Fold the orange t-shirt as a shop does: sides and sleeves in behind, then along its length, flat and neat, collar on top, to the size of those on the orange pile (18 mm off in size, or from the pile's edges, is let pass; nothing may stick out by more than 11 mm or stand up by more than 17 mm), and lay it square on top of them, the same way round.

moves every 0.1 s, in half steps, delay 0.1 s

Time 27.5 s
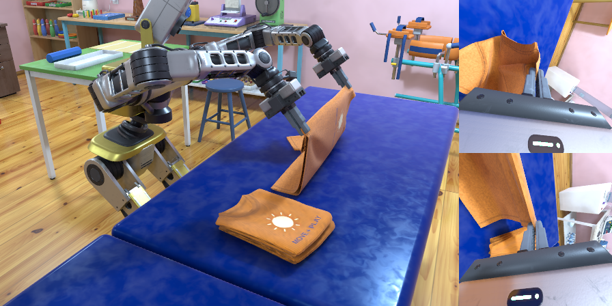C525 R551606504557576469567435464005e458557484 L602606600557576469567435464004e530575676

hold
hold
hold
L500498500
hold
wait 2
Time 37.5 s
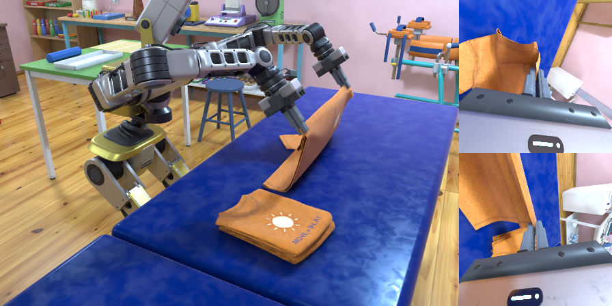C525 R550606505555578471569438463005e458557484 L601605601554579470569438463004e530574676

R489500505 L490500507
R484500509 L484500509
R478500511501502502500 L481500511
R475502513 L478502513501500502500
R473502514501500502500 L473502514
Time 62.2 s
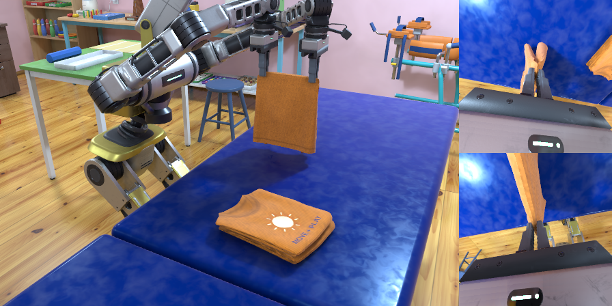C525 R528587581500600500453500412008e476544532 L564587562500600499453500412007e538557625

R500498500
hold
hold
hold
hold
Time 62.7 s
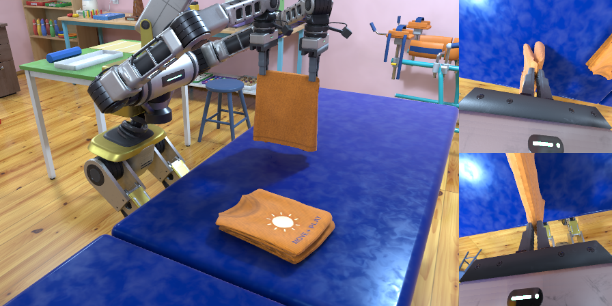C525 R528587581500600500453500412008e476544532 L564587562500600499453500412007e538557625

hold
hold
hold
hold
hold
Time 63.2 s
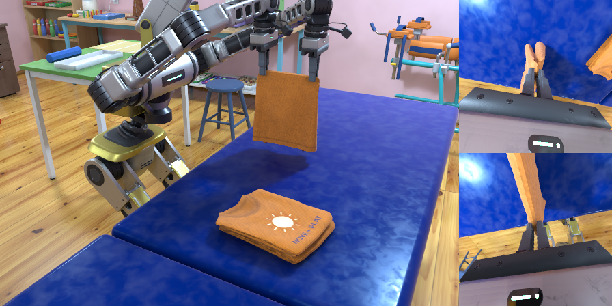C525 R528587581500600500453500412008e476544532 L564587562500600499453500412007e538557625

hold
hold
hold
hold
hold
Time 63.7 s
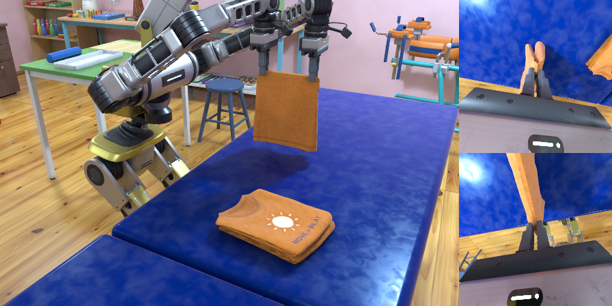C525 R528587581500600500453500412008e476544532 L564587562500600499453500412007e538557625

hold
hold
hold
hold
R499500498500498500500 L500498500
R497498495500494500500 L500498500500496500500
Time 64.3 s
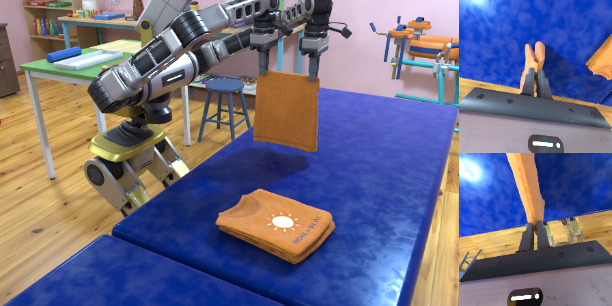C525 R528587581500600500453500412008e476544532 L564587562500600499453500412007e538557625

R495498489500492500500 L499498498500492500500
R494498487500490500500 L497496500500490500500e497490500
R491496484500488500500 L497496500500488500500e496486501
R487494482500486500500 L497496500500486500500
R487496478500484500500 L497496500500484500500e493484500
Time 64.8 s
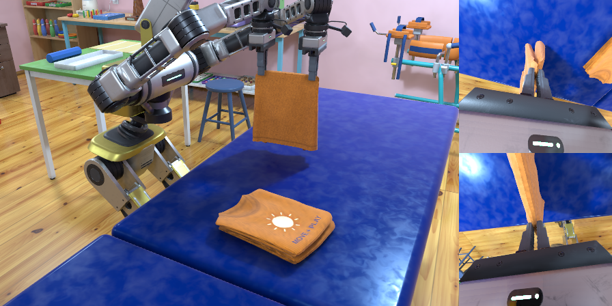C525 R525586577501600500462500407008e475543527 L563586562500600500462500407007e537555625

R486496473501482502500 L494494499500482500500
R482494468501478502500 L492492499500478500500
R481494467500476500500 L489494498500476500500
R481494462500474500500 L489494498500474500500
R481494459498474501500 L486494498500474500500
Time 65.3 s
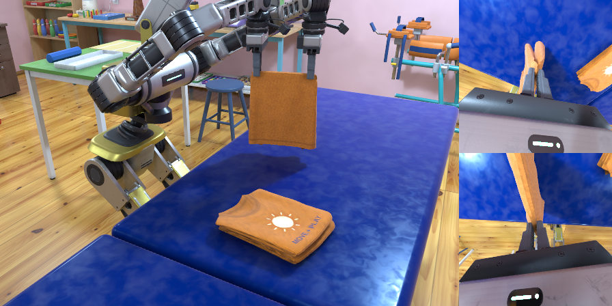C525 R521585569500600500482500402008e472543517 L561585562501600500482500402007e536553626

R483494458498474501500 L485494496501474502500
R481494459500474500500 L484494494500474500500
R482494457500472500500 L482494496500472500500e492486503
R480494455498472501500 L479494495498472501500
R480494455498472501500 L477494495498470501500
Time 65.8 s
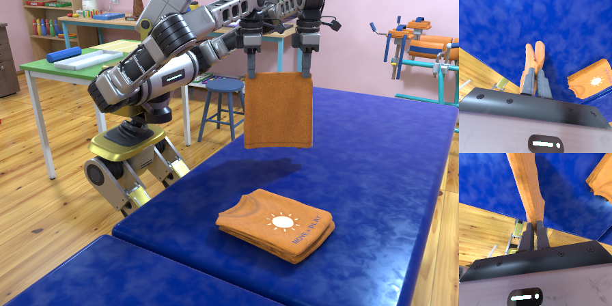C525 R516583558500600500507500400008e468544506 L556583561500600500507500400007e535550626

R480494451497470500500 L474494494497470500500
R479494449494468499500 L470494492494470499500
R477494447492468499500e472498464 L467494492492468499500
R477494447490468497500e464490467 L463494489492468499500
R477494447490468497500e458486468 L460496489490468497500
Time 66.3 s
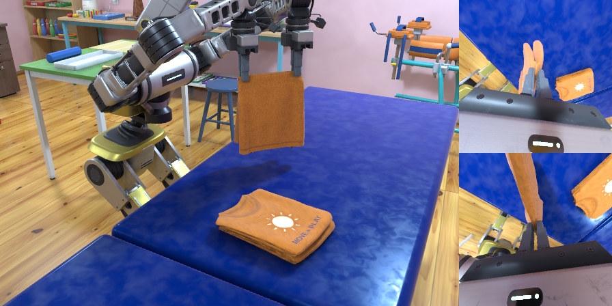C525 R510582544503600495535494407008e461544496 L548582558502600494535494406006e534548629

R476494446490468497506e458492468 L457496488492468496500
R477496447489468495500e455494468 L457494488492468496500
R477496447491470494500e454492469 L455494485491468494500
R480496451491470494500e455498468 L454496486491468494500
R481496452492470496500e461508466 L455496485492470496500
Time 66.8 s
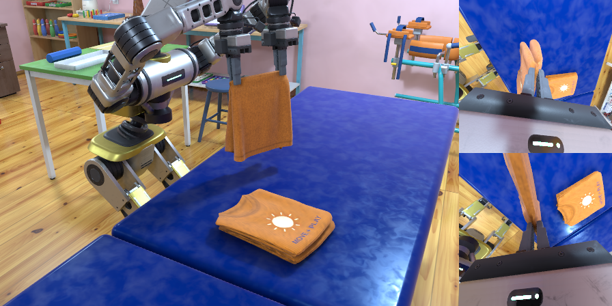C525 R504580530510599488560484421007e448542487 L536580555510599488560484421006e531543632

R482496454492472496500 L456498482492472496500
R482496454493472493500 L454496481493472493500
R483496456493472493500 L453496482493472493500
R483498456495474493500 L453496482494472495500
R483498458495474493500 L453498482495472493500
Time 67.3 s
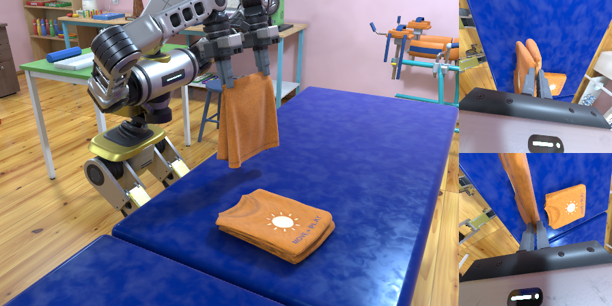C525 R499580518519597486577476441007e439547478 L524580551519597485577476441006e526537629

R483496458494474492500 L452498480494474492500
R484496460494474492500 L452496480494476492500
R485498464494476492500 L454498481495476493500
R485500469495480493500 L459498480497478492500
R488498472497482492500 L463498482498482494500
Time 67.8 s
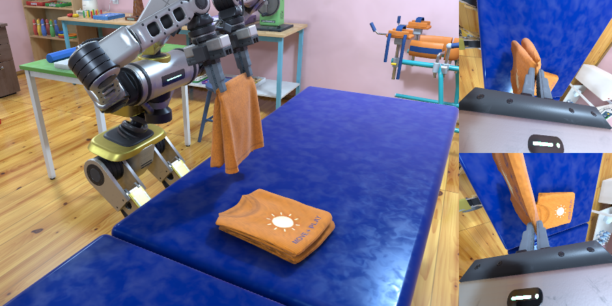C525 R495579508529595486586468460007e428554471 L512579545530595486586467460006e518531621

R488498476498484494500 L468498486497484495500
R491498480498486494500 L474498487497486495500
R491498484498488497500 L477500489499488496500
R494500487498492497500 L481500491499492496500
R496500491499494498500 L487500495499494498500
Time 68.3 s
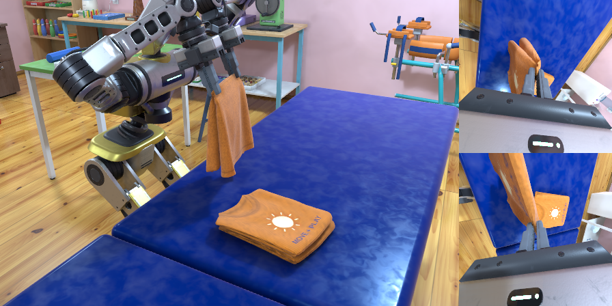C525 R492579503535593489588463472007e422558468 L505579542535593489588463471006e511528616

R498500494 L493498497
L499500498500498500500e492494499
L500500500
hold
hold
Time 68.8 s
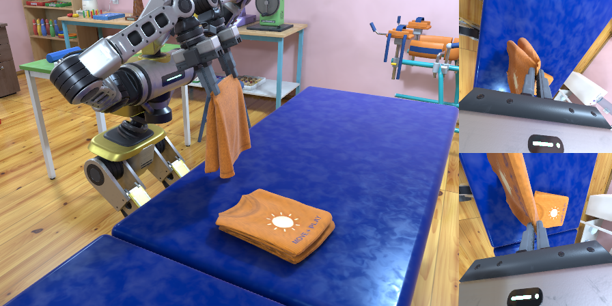C525 R492579502536593489589463473007e421558468 L504579542536593489589463473006e510527615

hold
hold
hold
hold
hold
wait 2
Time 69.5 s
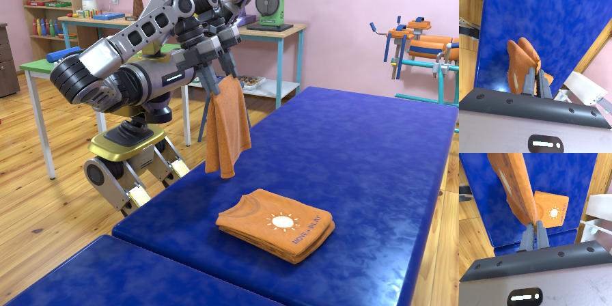C525 R492579502536593489589463473007e421558468 L504579542536593489589463473006e510527615

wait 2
B501500497
B503500494
B505500491
R500500500 B507500489
B508500487
B508500485
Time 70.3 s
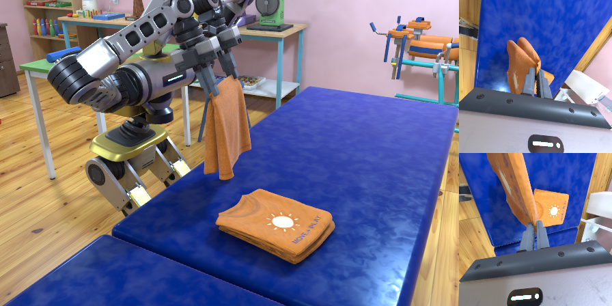C525 R491579499535593488588463470007e419558467 L504579538535593488588463470006e513527611

B508500484
B509500483
B509500483
B509500484
B508500485
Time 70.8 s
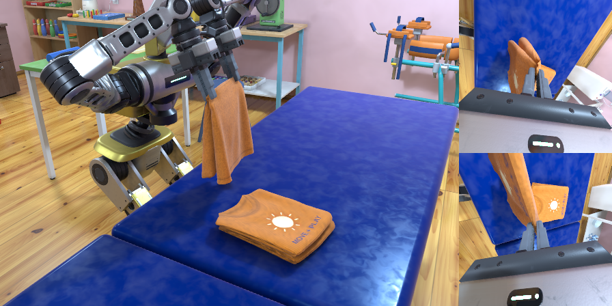C525 R490579494534593486586463465007e416558466 L505579532535593486586463465006e518527604

B507500487
B506499489
B505499491
B504500493
hold
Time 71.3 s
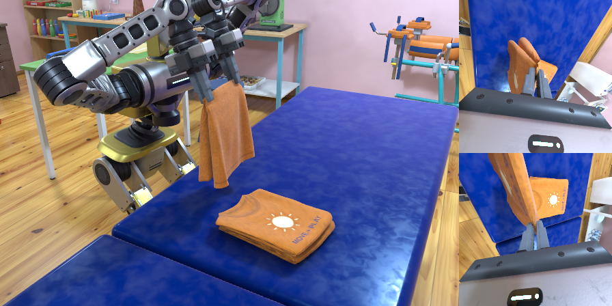C525 R488579489534593484584463461007e413558465 L505579527534593484584463461006e521527599

hold
hold
hold
hold
hold
